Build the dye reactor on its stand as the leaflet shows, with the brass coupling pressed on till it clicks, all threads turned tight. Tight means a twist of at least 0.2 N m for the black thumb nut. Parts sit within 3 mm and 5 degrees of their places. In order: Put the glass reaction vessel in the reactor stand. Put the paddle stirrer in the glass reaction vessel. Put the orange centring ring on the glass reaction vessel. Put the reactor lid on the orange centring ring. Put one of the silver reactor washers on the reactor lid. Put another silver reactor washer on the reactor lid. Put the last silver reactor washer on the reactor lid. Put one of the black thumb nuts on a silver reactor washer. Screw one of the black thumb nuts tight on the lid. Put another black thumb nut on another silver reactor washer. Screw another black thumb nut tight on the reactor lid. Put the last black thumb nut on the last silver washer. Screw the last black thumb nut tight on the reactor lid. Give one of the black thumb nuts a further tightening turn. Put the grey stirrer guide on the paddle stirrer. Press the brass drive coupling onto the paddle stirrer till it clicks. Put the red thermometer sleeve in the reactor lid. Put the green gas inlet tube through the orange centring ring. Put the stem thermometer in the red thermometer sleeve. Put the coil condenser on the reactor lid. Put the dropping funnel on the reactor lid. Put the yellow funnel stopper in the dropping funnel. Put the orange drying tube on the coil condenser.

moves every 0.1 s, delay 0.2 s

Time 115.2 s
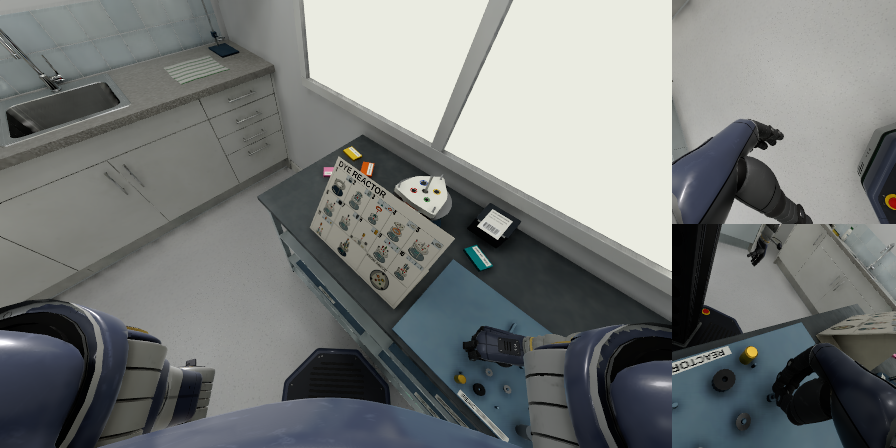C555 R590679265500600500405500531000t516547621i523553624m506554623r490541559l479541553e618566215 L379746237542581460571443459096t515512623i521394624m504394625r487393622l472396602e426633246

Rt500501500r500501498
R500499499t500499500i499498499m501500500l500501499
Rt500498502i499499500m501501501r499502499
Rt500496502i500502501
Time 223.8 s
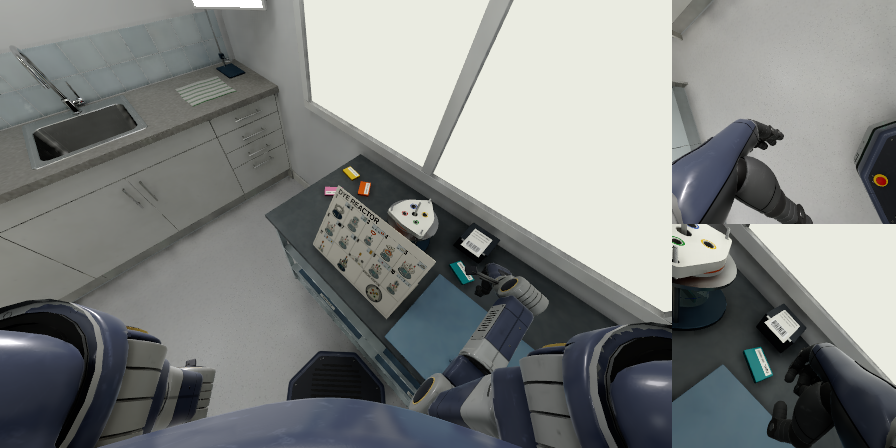C555 R611683310500600501555499583015t517526607i517568608m506544574r490540566l479539560e538634240 L379746237542581460571443459096t515512623i521394624m504394625r487393622l472396602e426633245

R490509449e468491496
R490508450e472491498
R491508451
R492507455
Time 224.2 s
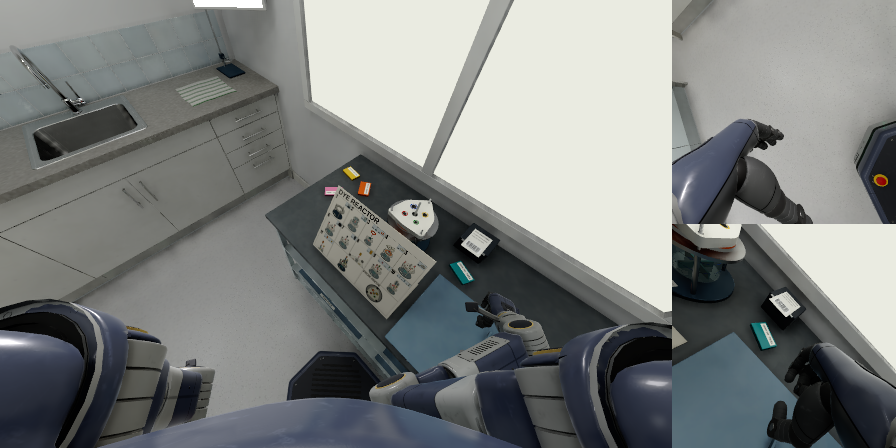C555 R606687288500600501555500583015t517526607i517568608m506544574r490540566l479539560e522630241 L379746237542581460571443459096t515512623i521394624m504394625r487393622l472396602e426633245

R493505462
R494505472500500500500
R496504482
R499502491
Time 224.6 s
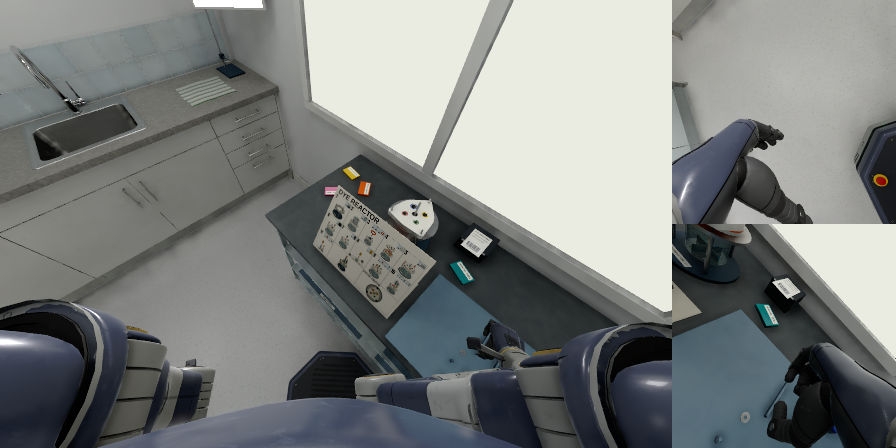C555 R602689272500600501555499583015t517526607i517568608m506544574r490540566l479539560e516627242 L379746237542581460571443459096t515512623i521394624m504394625r487393622l472396602e427633246

hold
hold
hold
hold
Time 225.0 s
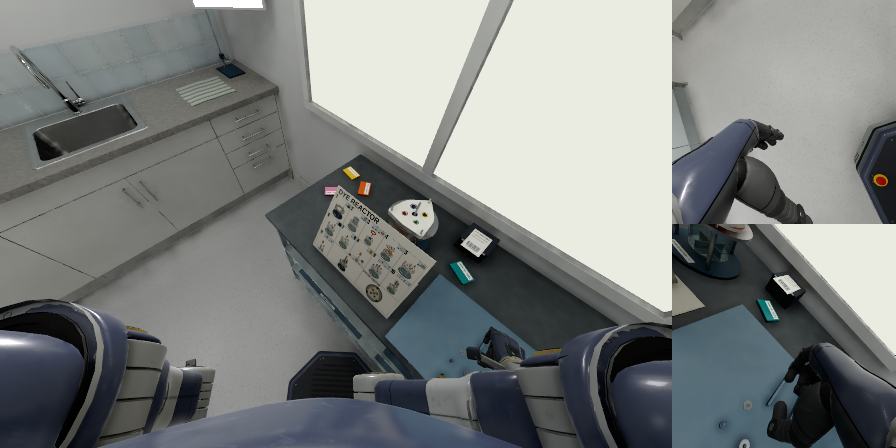C555 R602690270500600501555499583015t517526607i517568608m506544574r490540566l479539560e515627242 L379746237542581460571443459096t515512623i521394624m504394625r487393622l472396602e426633245

hold
R501501500
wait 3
R501502500 L501501500
R501507499e500507502 L501507500e501507500
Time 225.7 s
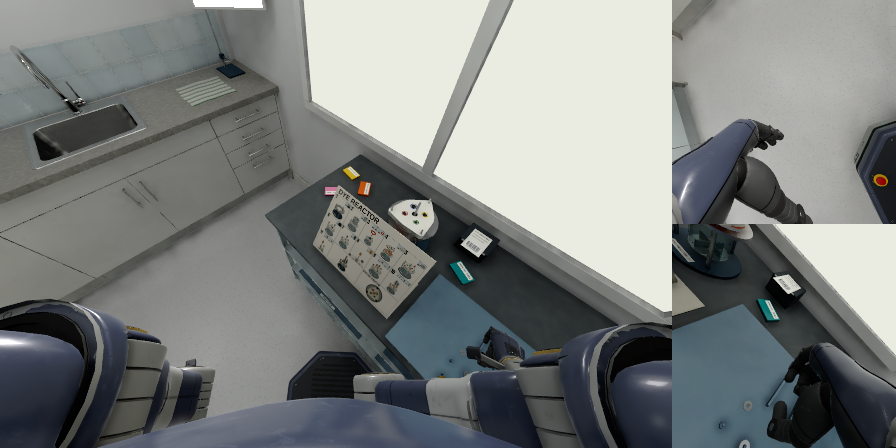C555 R602690270500600501555500583015t517526607i517568608m506544574r490540566l479539560e515627242 L379746237542581460571443459096t515512623i521394624m504394625r487393622l472396602e426633245

R501514499e499515502 L500514500e501516500
R500521500e499520500 L501521499e498520500
R500526500e500521500 L500526499e491518500
R501525499e500521500 L500525500e492519500
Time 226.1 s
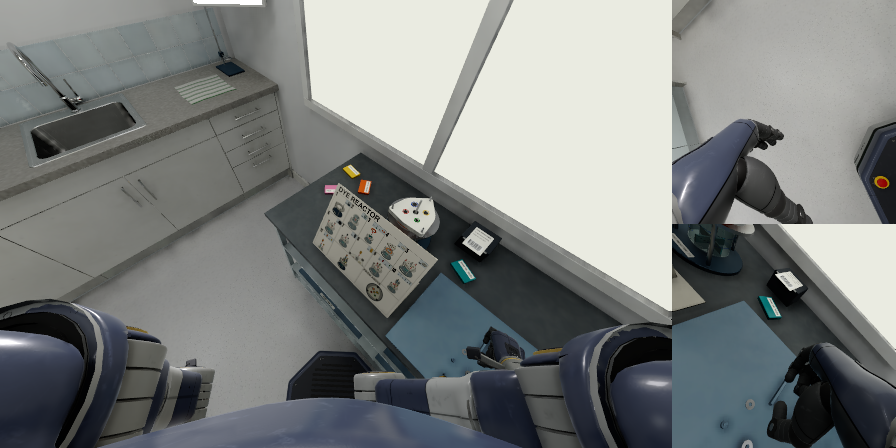C555 R602691270500600501555500583015t517526607i517568608m506544574r490540566l479539560e515626243 L379747237542581460571443459096t515512623i521394624m504394625r487393622l472396602e426632245

R501521499e500521500 L500521500e499520500
R500519499e499520500 L501518500e503521500
R500520500e499520500 L501519500e501520500
R501521500e500520500 L501520500e499520500
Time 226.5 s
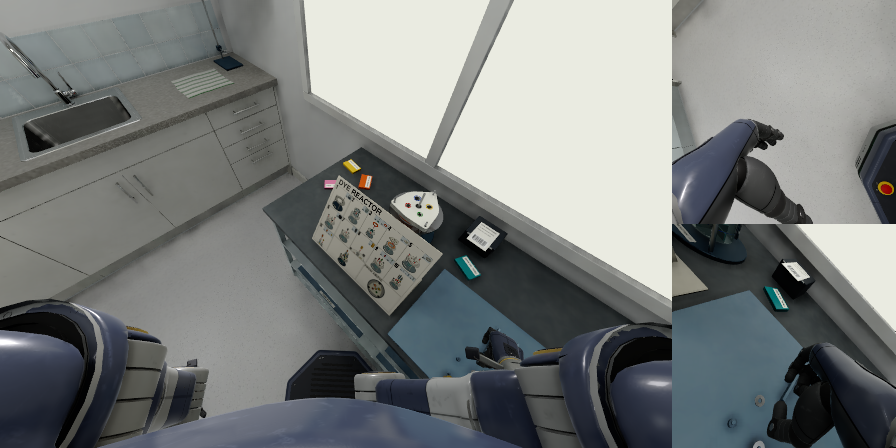C555 R602692270500600501555500583015t517526607i517568608m506544574r490540566l479539560e516627243 L379748237542581460571443459096t515512623i521394624m504394625r487393622l472396602e424632245

R501519499e500520500 L500519499e501520500
R501519499e499520500 L500519499e501521500
R500517500e499520500 L500516500e506522500
R500511500e498517500 L500510500e510520501
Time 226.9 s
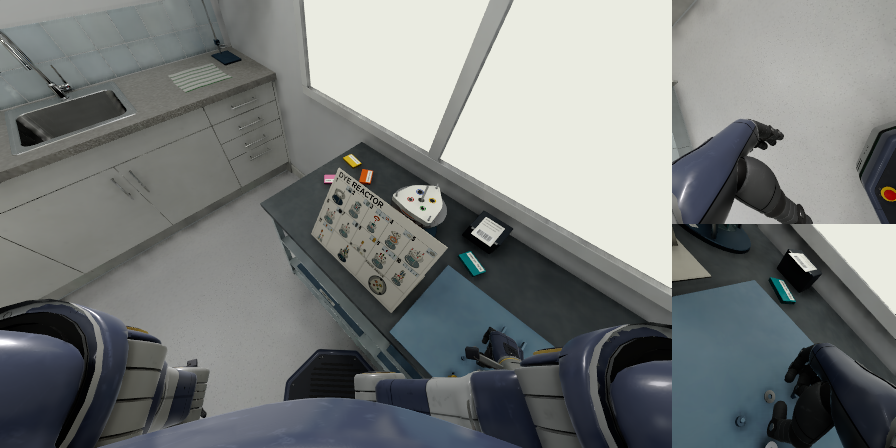C555 R602692270500600501555500583015t517526607i517568608m506544574r490540566l479539560e516627243 L379748237542581460571443459096t515512623i521394624m504394625r487393622l472396602e424632245

hold
hold
hold
hold
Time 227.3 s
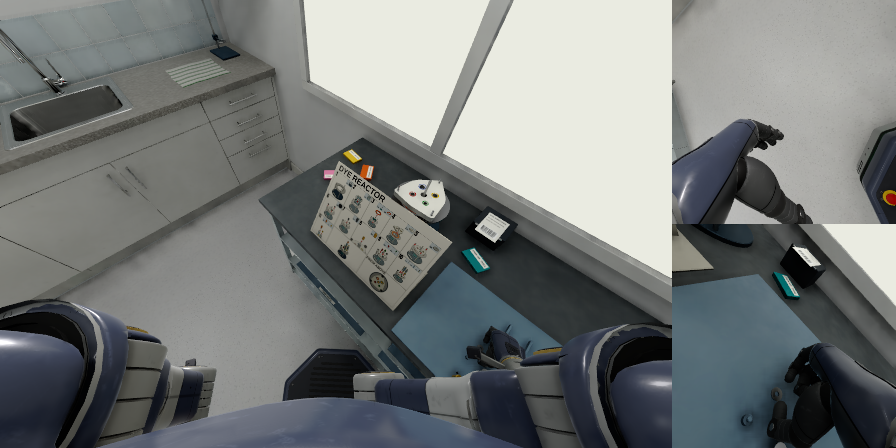C555 R602690270500600501555500583015t517526607i517568608m506544574r490540566l479539560e515627243 L379746237542581460571443459096t515512623i521394624m504394625r487393622l472396602e427633246

hold
R501505500
R501510500499500500500
R501511500
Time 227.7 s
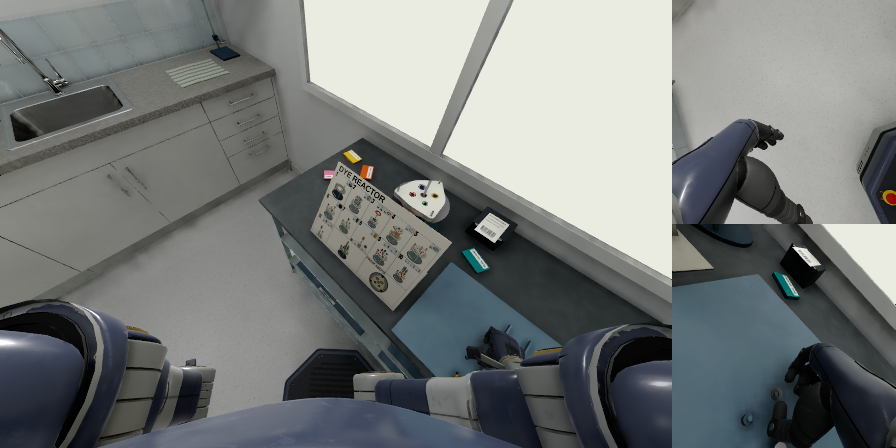C555 R602691270500600501555500583015t517526607i517568608m506544574r490540566l479539560e515627243 L379746237542581460571443459096t515512623i521394624m504394625r487393622l472396602e427633246

R500509500
R500505500
hold
R500502499500500500500
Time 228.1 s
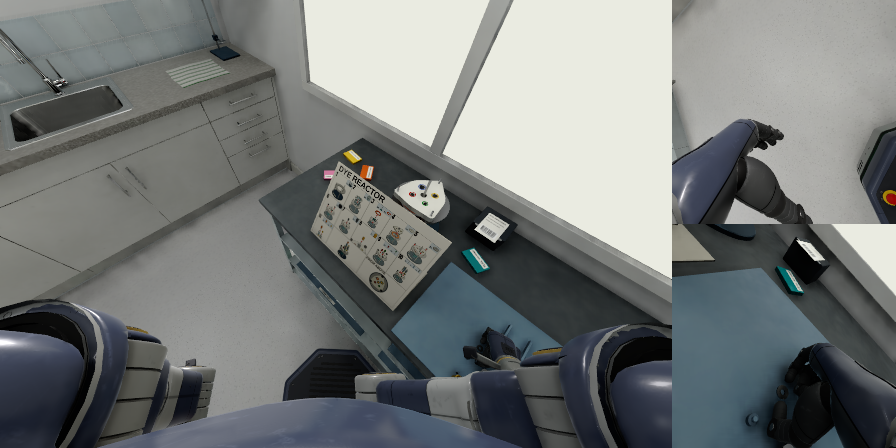C555 R602694270500600500555500583015t517526606i517568607m506544574r490540566l479539560e516627243 L379746237542581460571443459096t515512623i521394624m504394625r487393622l472396602e427633246

hold
Rt500504500i500497501
Rt500505500i500496501
hold
Rt500503500i500495500
Ri501495500
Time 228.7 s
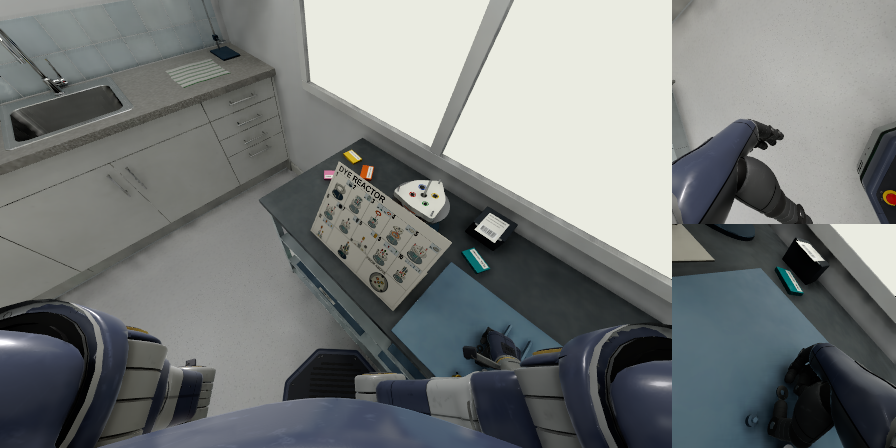C555 R602694270501600500555500583010t517529606i517566608m506544574r490540566l479539560e516627242 L379746237542581460571443459096t515512623i521394624m504394625r487393622l472396602e427633246

Ri501495500
Rt500502500i501495500
Rt500502500i500496500
Rt500503500i500498500
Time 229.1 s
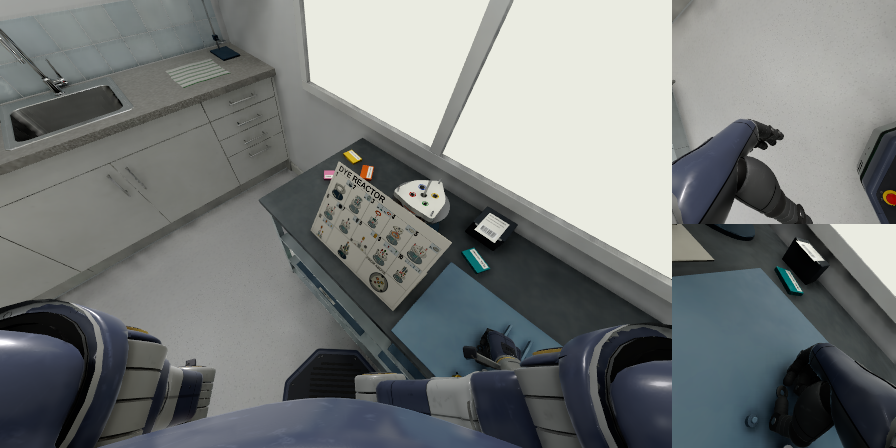C555 R602694270501600500555500583005t518532606i518561607m506544574r490540566l479539560e516627243 L379746237542581460571443459096t515512623i521394624m504394625r487393622l472396602e427633246

Rt500500499l500500499
Rt501502498i501497498m500500497r500500497l500500497
Rl501500497
R499501499t500504499i500496499m500500497r500500497
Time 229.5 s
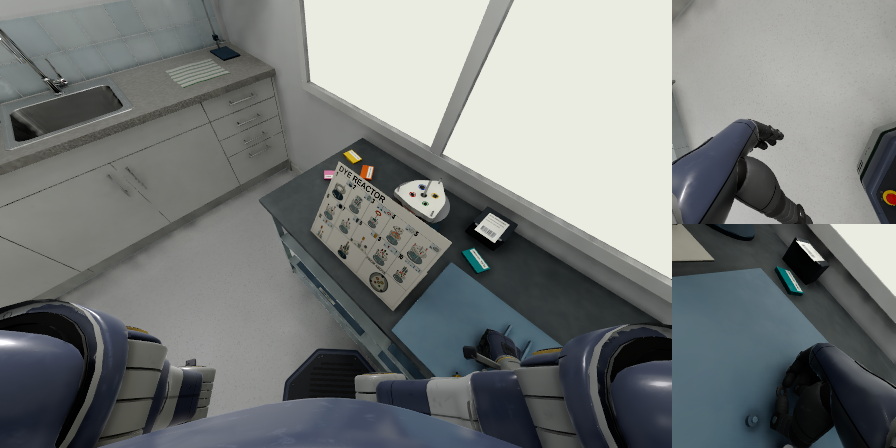C555 R602694270501600500555500583004t517532606i518560608m506544574r490540566l479539559e516627242 L379746237542581460571443459096t515512623i521394624m504394625r487393622l472396602e427633246

R499497499m500500497r500500497l501501498
R500493499m500500497l500500498
R501488500m500500497r500500497l500500498
R500487500i501496498m500500497r500500497l500500498
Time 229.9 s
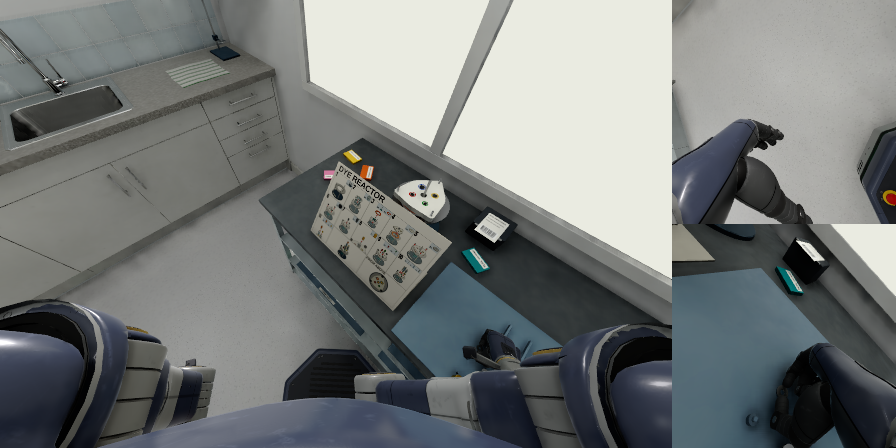C555 R602693270500600500555500583004t517532607i518560608m507544569r490540561l479540556e516627242 L379746237542581460571443459096t515512623i521394624m504394625r487393622l472396602e427633246

R500491500
Rm500500497r500501498l500501498
hold
hold
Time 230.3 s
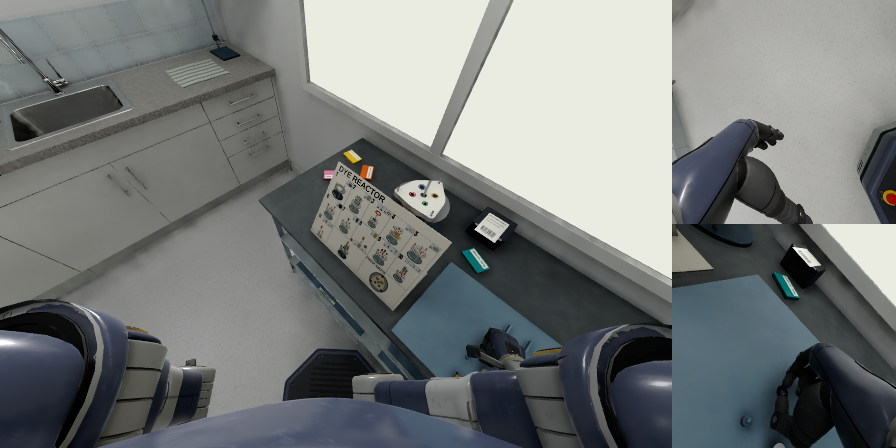C555 R602689270500600500555500583004t517532607i518559608m507544566r490540559l479540553e515627242 L379746237542581460571443459096t515512623i521394624m504394625r487393622l472396602e427633246

R501490500m500501500r499502499
R500478501
R498466507500501500500e495497502
R496459514e495497501
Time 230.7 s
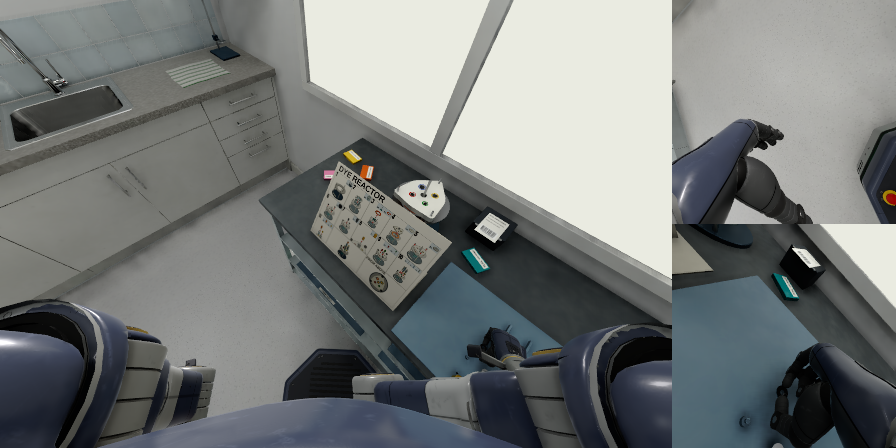C555 R602686270500600500555500583004t517532607i518559608m507544565r490542558l478541552e514627242 L379746237542581460571443459096t515512623i521394624m504394625r487393622l472396602e426633246

R494458523500502500500e497498497
R491460533500503501500e499500494
R489464539500503501500
R489468542500503500500
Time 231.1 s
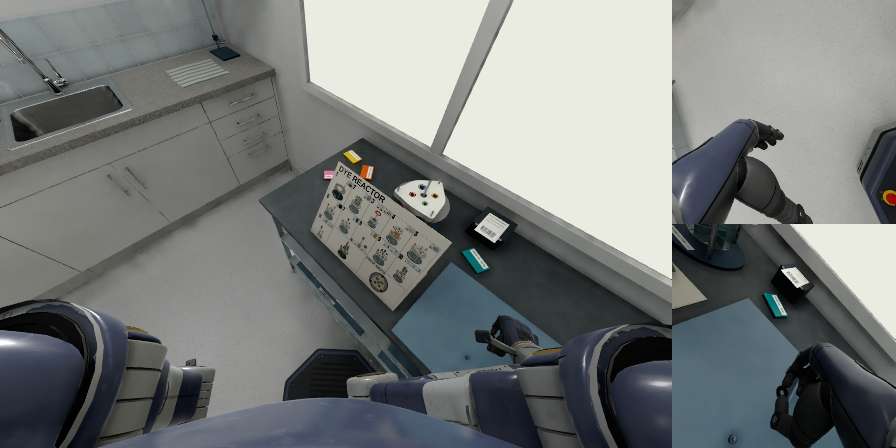C555 R599666281500600500558500581004t517532607i518559608m507545565r490542557l478541552e513626241 L379746237542581460571443459096t515512623i521394624m504394625r487393622l472396602e427633246

R489470544501503500500
R489470544501504500500
R489470544501504500500
R488470544501503501500
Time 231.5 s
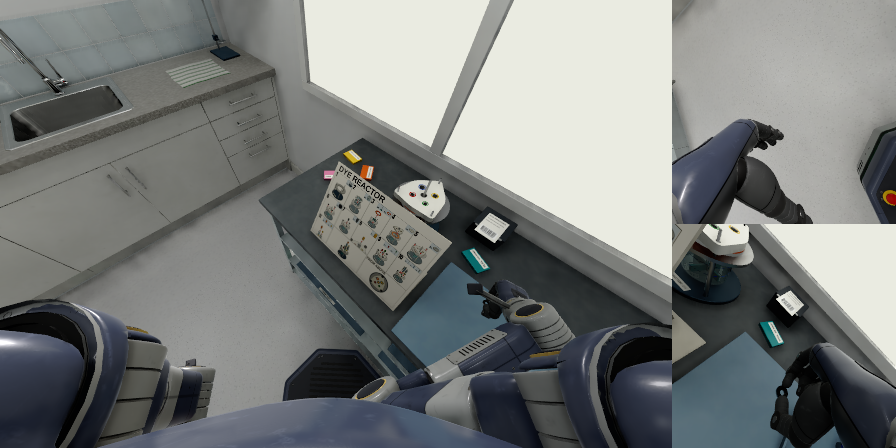C555 R594654297500600500561500579004t517532607i518559608m507545565r490542557l478541552e521629237 L379746237542581460571443459096t515512623i521394624m504394625r487393622l472396602e427633246

R488471542501503501500
R489472541500504501500
R489472542500504501500
R489470543500503500500
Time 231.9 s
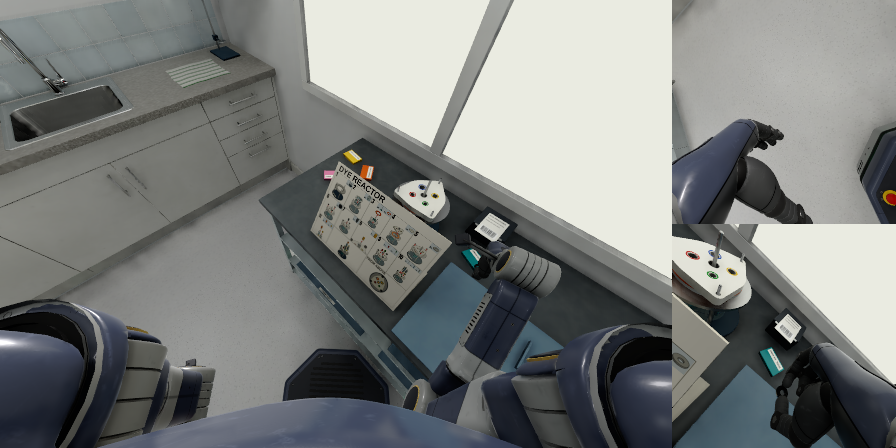C555 R589641317501600500565500576004t517532607i518559608m507545565r490542557l478541552e554635239 L379746237542581460571443459096t515512623i521394624m504394625r487393622l472396602e427633246

R488469544501503500500
R487469544501504501500
R487471545501504501500
R486475546501503501500
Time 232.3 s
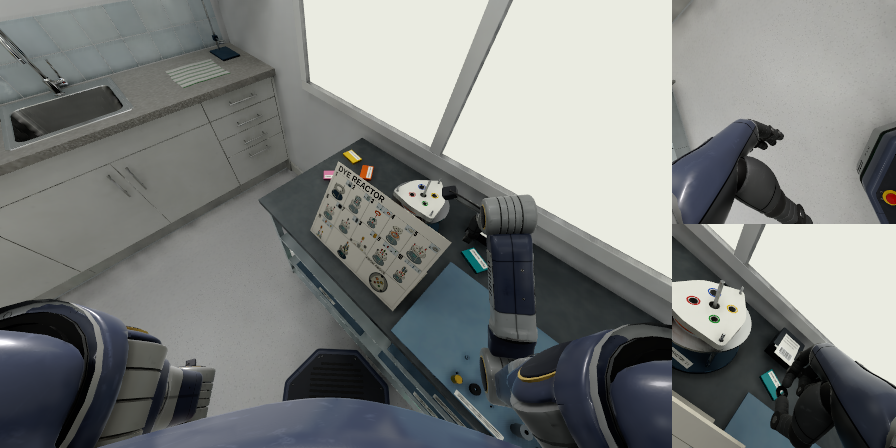C555 R583627338501600499570500572004t517532607i518559608m507545565r490542557l478541552e582624261 L378746237542581460571443459096t515512623i521394624m504394625r487393622l472396602e426633245

R486491545501503500500
R488510543501503500500
R492530531501503500500
R496545517
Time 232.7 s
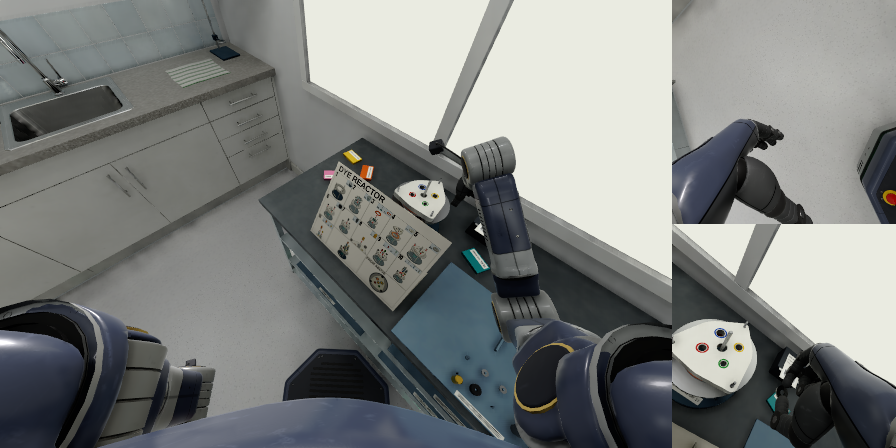C556 R578622356500600499573500569004t517532607i518559608m507545565r490542557l478541552e583615280 L379746237542581460571443459096t515512623i521394624m504394625r487393622l472396602e426633245

R499550506e492515484
R501546500e495514482
R501536497
R500524498
